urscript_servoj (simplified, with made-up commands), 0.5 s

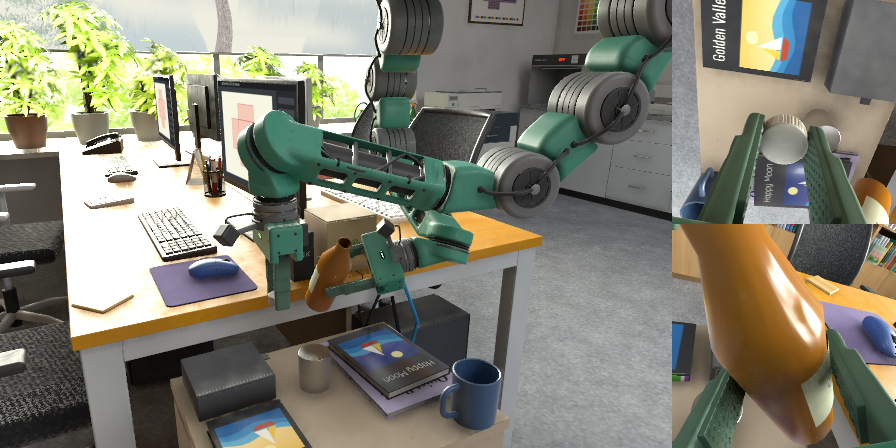R joints -60 -47 43 79 68 111 32, 328 -138 825, 80 -55 -23, -35 -74 58, 58. L joints -32 27 7 71 131 133 142, 485 -63 849, 0 0 -100, -34 -94 0, 31. Torso joints 301. Base. Camera 889 515 1193, -64 -71 -29, -74 67 0
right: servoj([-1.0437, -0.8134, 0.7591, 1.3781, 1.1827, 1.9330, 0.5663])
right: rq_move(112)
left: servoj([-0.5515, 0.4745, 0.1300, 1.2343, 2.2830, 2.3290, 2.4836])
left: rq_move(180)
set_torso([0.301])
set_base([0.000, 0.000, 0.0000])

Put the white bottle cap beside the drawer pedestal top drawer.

right: servoj([-0.5767, -0.8394, 0.7413, 1.5098, 1.3447, 1.4223, 0.7978])
right: rq_move(136)
left: servoj([-0.5418, 0.3428, 0.0806, 1.3009, 2.4032, 2.1399, 2.4881])
left: rq_move(255)
set_base([0.000, 0.000, 0.0001])
